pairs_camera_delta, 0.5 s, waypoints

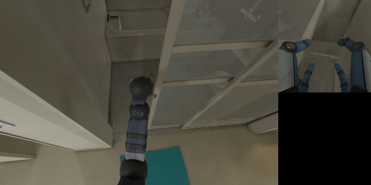R 21 -27 609, 7 -5 100, -80 -59 2, 99, tips 0 -58 147, 57 0 147, 0 58 147, -57 0 147. Base. Camera 1506, 0 -54 -84

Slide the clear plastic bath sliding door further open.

position x=-10 y=+99 z=-43 rotation rx=+2.7 ry=+0.0 rz=-0.5 grip=+41 thumb thumb_x=+0 thumb_y=-22 thumb_z=+0 index index_x=+22 index_y=+0 index_z=+0 middle middle_x=+0 middle_y=+23 middle_z=+0 ring ring_x=-23 ring_y=+0 ring_z=+0 | base forward=+0 left=+0 turn_left=+0.0
